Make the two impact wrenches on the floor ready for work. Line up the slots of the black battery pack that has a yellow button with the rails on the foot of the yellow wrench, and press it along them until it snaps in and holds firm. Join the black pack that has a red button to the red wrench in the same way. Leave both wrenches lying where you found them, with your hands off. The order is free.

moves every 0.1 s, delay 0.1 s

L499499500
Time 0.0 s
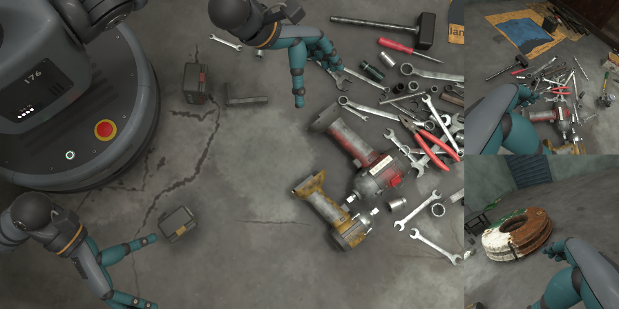C580 R466699236581558501501500400096t515488623i521606624m504606625r487607622l472604602e380720252 L541686318540562433434469432096t515512623i521394624m504394625r487393622l472396602e500681389

L501500499500503499500
L503500497501507498500
R499499500 L502502496501511497500
L500505496501515497500
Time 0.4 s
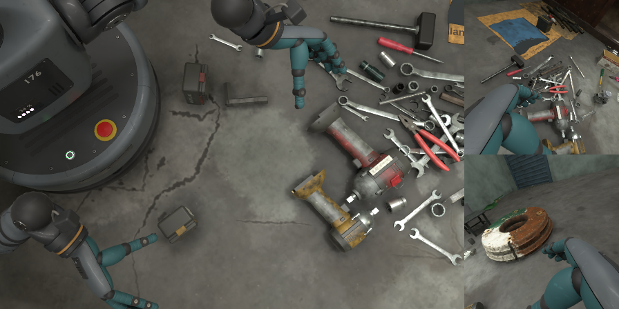C580 R466699236581558501501500400096t515488623i521606624m504606625r487607622l472604602e380720252 L542686317536562431429471437096t515512623i521394624m504394625r487393622l472396602e500683390

L498507498501517496500
L496507500501518496500
L493508501502518496500
L492509502502517496500
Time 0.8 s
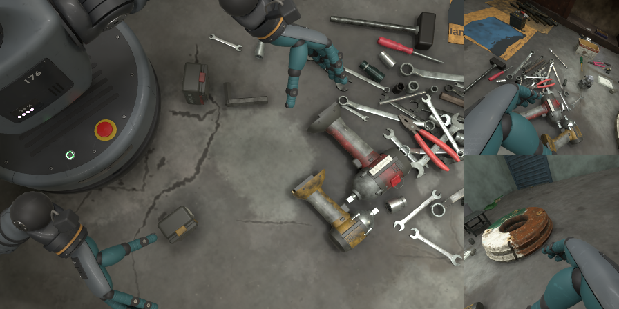C580 R466699236581558501501500400096t515488623i521606624m504606625r487607622l472604602e380720252 L540689316520562424413475457096t515512623i521394624m504394625r487393622l472396602e493693392

L491510503501517496500
L491511504501518496500e478517506
L491511505502518495500
L490511505502517495500
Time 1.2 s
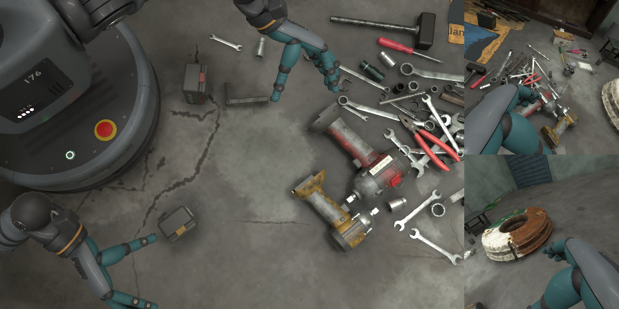C580 R466699236581558501501500400096t515488623i521606624m504606625r487607622l472604602e380720252 L536694317503563422403482481096t515512623i521394624m504394625r487393622l472396602e485703394

L488511505502517496500
L488511505502517496500
L488512506501517496500
L488512506501518496500
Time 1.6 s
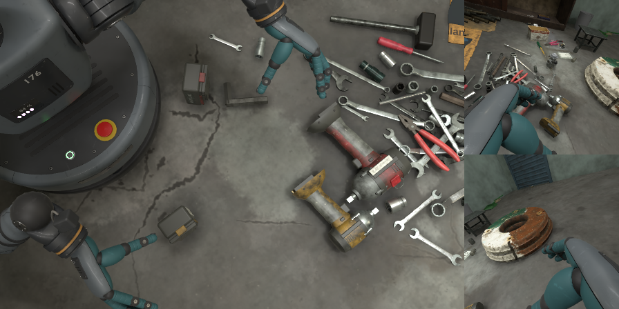C580 R466699236581558501501500400096t515488623i521606624m504606625r487607622l472604602e380720252 L530699319488565425401488506096t515512623i521394624m504394625r487393622l472396602e477708395

L487512506502518496500
L486512507502517496500
L486512507502517496500
L486513507501518496500
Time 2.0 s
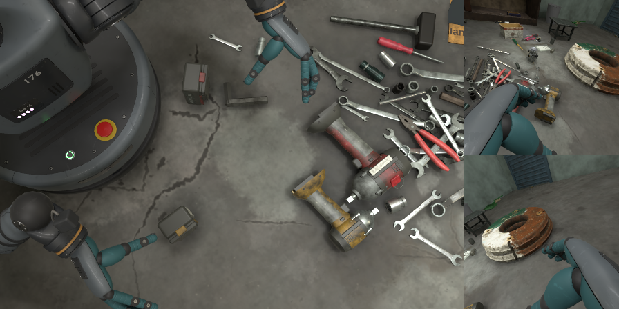C580 R466699236581558501501500400096t515488623i521606624m504606625r487607622l472604602e380720252 L524705323472568432406494532096t515512623i521394624m504394625r487393622l472396602e471710396

L486513507501518496500
L485513507502518496500
L485513507502517495500
L485514508502517496500
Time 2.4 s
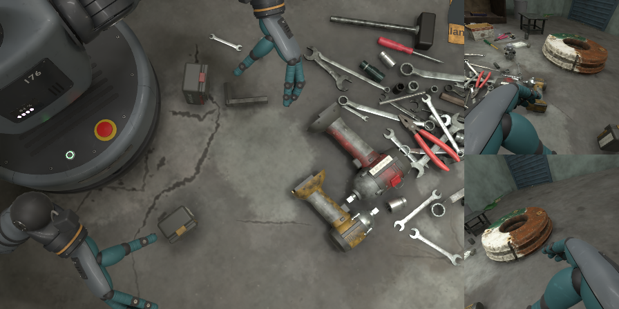C580 R466699236581558501501500400096t515488623i521606624m504606625r487607622l472604602e380720252 L517711326459571443417498556096t515512623i521394624m504394625r487393622l472396602e468712396

L485514508502518496500
L485513507502518496500
L484513507502518496500
L484514508501517496500
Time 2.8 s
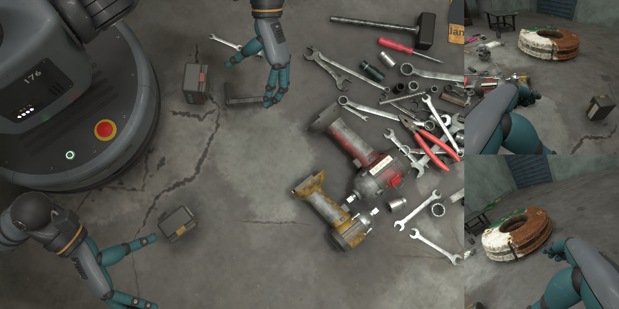C580 R466699236581558501501500400096t515488623i521606624m504606625r487607622l472604602e380720252 L510718330451575457435501576096t515512623i521394624m504394625r487393622l472396602e467712396

L484515509501517496500
L483514509502518496500
L483514509502518496500
L483515509502517496500
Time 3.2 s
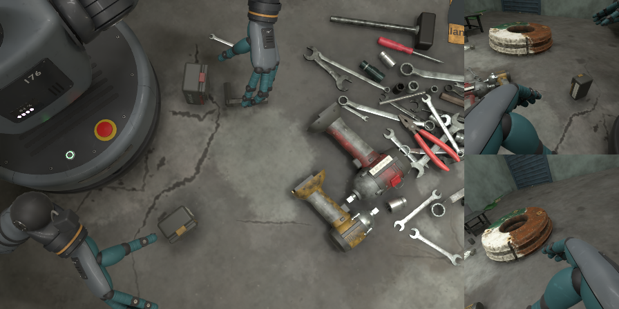C580 R466699236581558501501500400096t515488623i521606624m504606625r487607622l472604602e380720252 L503724335446579473458503591096t515512623i521394624m504394625r487393622l472396602e466712397

L483515509502517496500
L482515509502517496500e498494506
L482516510501517496500e498488511
L482516510501518496500e499489509
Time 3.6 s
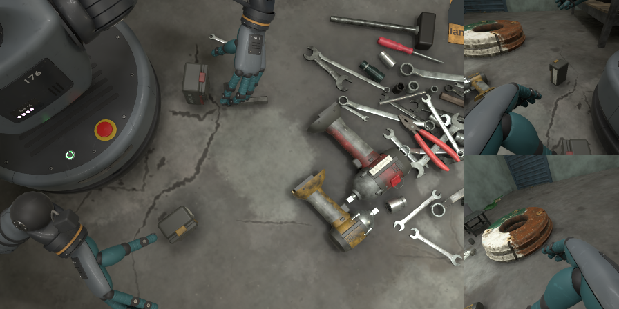C580 R466699236581558501501500400096t515488623i521606624m504606625r487607622l472604602e380720252 L495731339446583489483502599096t515512623i521394624m504394625r487393622l472396602e465710398

L485515509502516496500
L487513508502513497500
L489510507501510498500
L493507505500507498500
